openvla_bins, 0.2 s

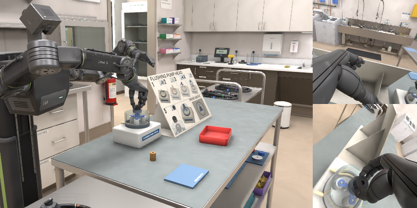R -81 7 1197, -1 98 22, 66 -15 73, 23, tips 12 21 104, 20 57 105, 5 57 104, -8 34 49, -18 33 44. L -69 -205 1461, 6 78 -62, -99 12 6, 81, tips 13 10 103, 18 -89 104, 3 -89 105, -11 -90 102, -24 -88 86. Base. Camera 1345, 1 -97 -24

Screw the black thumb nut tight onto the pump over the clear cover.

127 128 128 128 209 149 25 128 128 128 128 128 128 128 128 128 128 128 128 128 128 128 128 128 128 128 128 128 255 128 128 128 128 128 128 128 128 128 128 128 128 128 128 128 128 128 128
